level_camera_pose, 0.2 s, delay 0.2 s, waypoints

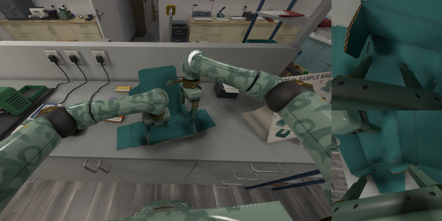R 104 395 363, 1 99 -16, -26 16 95, 108. L -42 468 307, -4 99 15, 96 0 27, 74. Base. Head -5 49. Camera 484, 0 75 66, 100 0 0
R526599341501599484474516595108 L489617327496599515596500527074 B500500500 E500500

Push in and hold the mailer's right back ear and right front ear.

R528601335501599484473516595108 L489620327496599514596500527074 E501500
